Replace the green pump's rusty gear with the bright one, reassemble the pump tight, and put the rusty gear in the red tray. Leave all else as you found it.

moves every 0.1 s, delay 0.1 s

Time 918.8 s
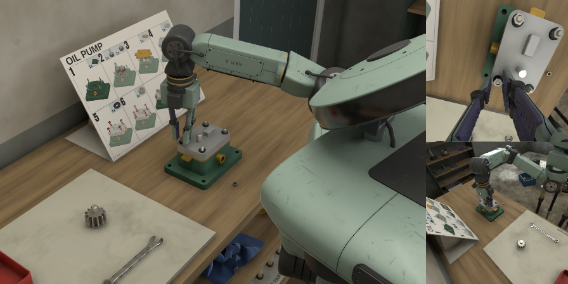C535 R478685520500600500591500459019e564643498

R500500500500546500500
R500500501500531500500
R500499500500514500500
hold
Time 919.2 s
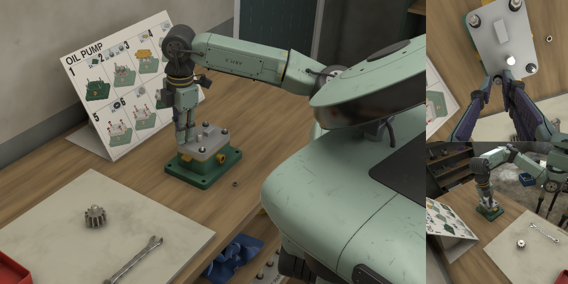C535 R478685520500600500555500416019e564641497

hold
R500501500500500500500
R500501500500501500481
hold
hold
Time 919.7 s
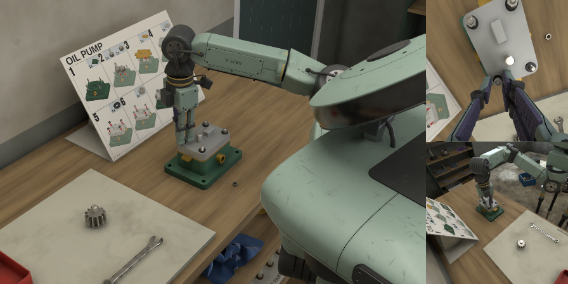C535 R478685520500600500553500415019e564641497

hold
hold
hold
hold
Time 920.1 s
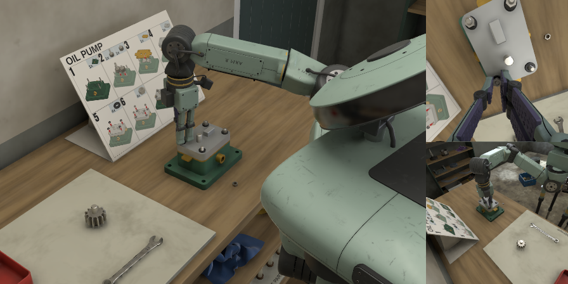C535 R479685520500600500553500415012e564641497

hold
R500499501500496500500
R499499500500477500500
R499499500500456500500
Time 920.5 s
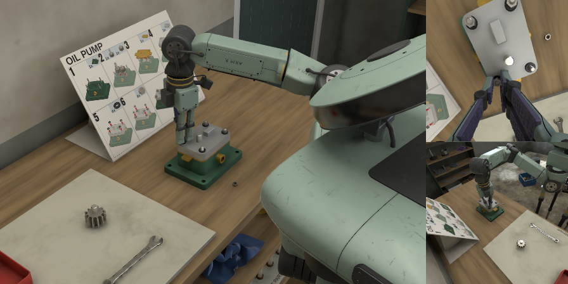C535 R479685520500600500555500416011e564641497

R499499500500444501500
R499499500500442501500e497521510
R500499500500443500500
R500499500500442500500
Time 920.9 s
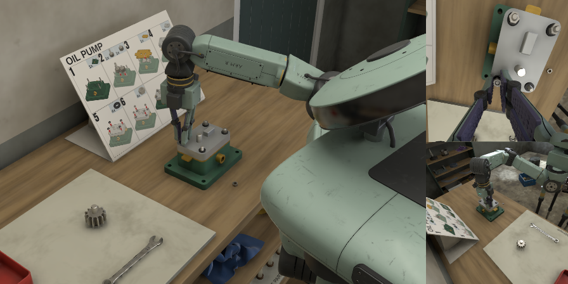C535 R478685520500600500596500473011e563648500

R500499500500444500500e499506503
R500499500500442500500e499502501
R500499500500443500500e500497499
R500499500500442500500e500499500
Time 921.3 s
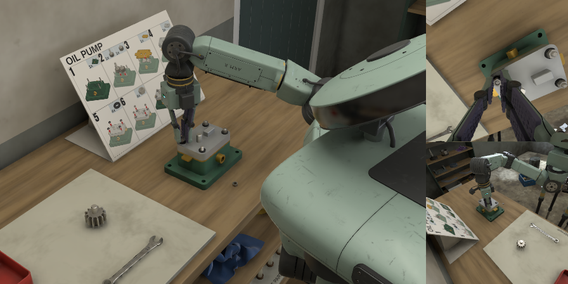C535 R479685520500600500585500553011e563652502

R500499500500443500500e500502501
R500499501500442500500e500498499
R500499501500442500500
R500499501500443500500e501498499
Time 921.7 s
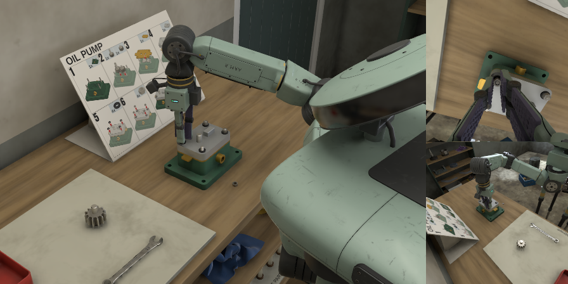C535 R479685520500600500516500599011e563652502

R500499501500444500500
R500499501500444500500e500498499
R500499501500444500500e500497499
R499499501500443500500e500500500
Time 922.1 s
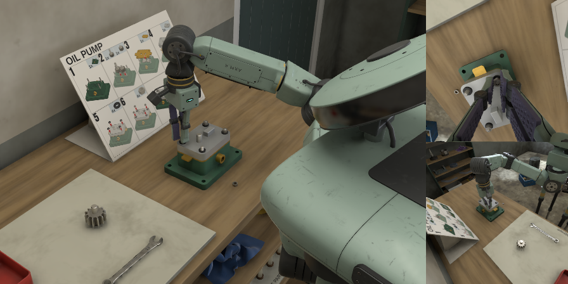C535 R479685520500600500438500579011e563652502

R499499501500442500500e499499500
R499499501500445501500
R499499501500455501500e500500500
R499499501500468500500e501492497
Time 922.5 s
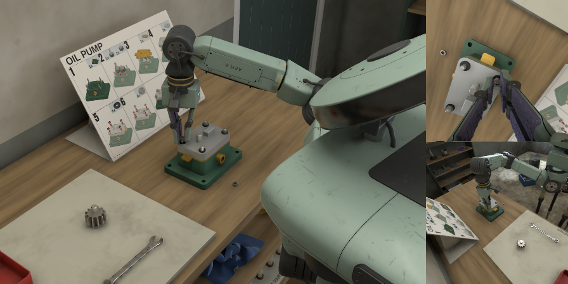C535 R479685520500600500400500508011e563653503

R500499501500484500500
R500498500500495500500
hold
hold
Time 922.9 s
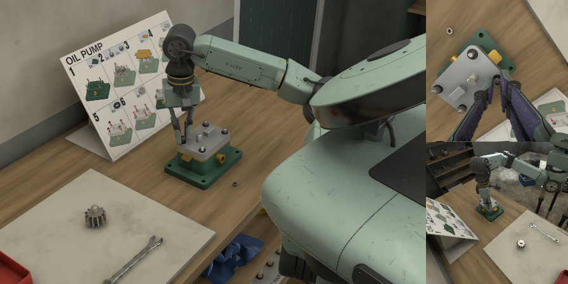C535 R479685520500600500402500478011e563651502

R499500500
hold
hold
R500496500
R499491501
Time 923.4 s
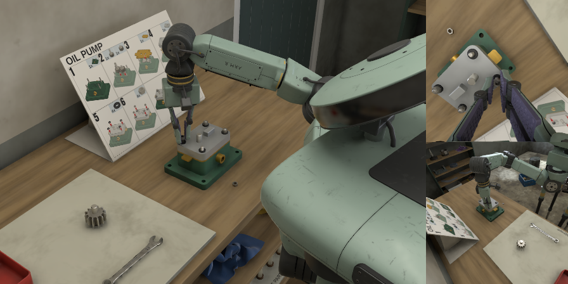C535 R479684520500600500402500478011e563651502

R498489503500504500500
R496491505500510500500
R491493512500517500500
R485495518500522500500
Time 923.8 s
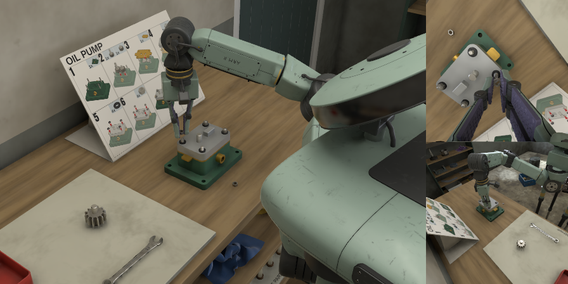C535 R478681521500600500401500485011e561649501

R479498525501529500500
R475503530501536500500
R476519528501542500500
R482535522501545501500e485506503
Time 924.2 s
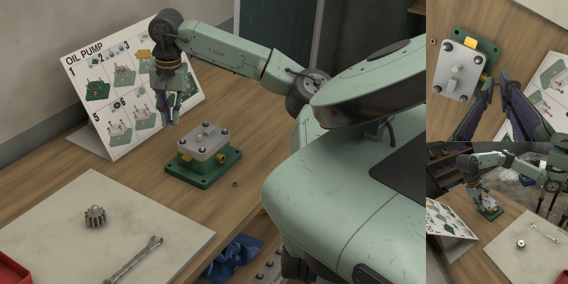C535 R470680531501600499403501526011e550646501

R490545513501545501500
R496547505501541501500
R500543501501526500500
R501535500
